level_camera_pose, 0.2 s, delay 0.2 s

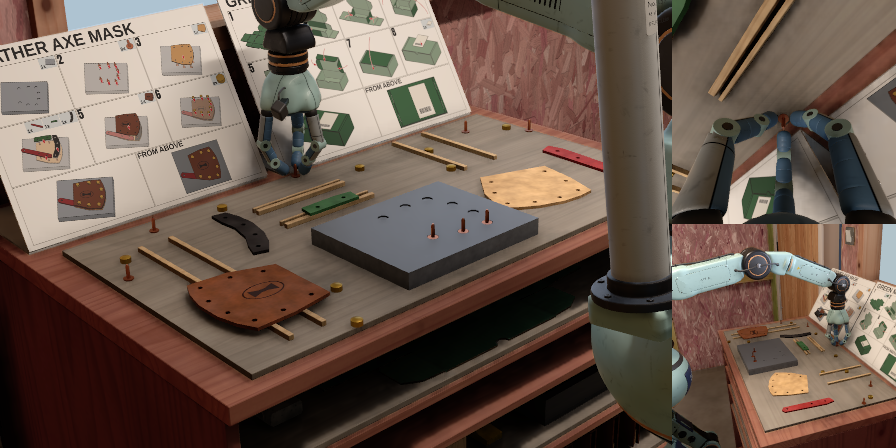R -90 601 1614, 0 100 0, -79 0 61, 18, tips 0 -17 146, 15 8 147, -15 8 147. Base. Camera 630, -2 40 92, 100 4 0
R478650654500600500421500561018t500500500i500500500m500500500 B500500500

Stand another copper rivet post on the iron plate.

R478651654500600500421500561010t500504500i495498500m504498500
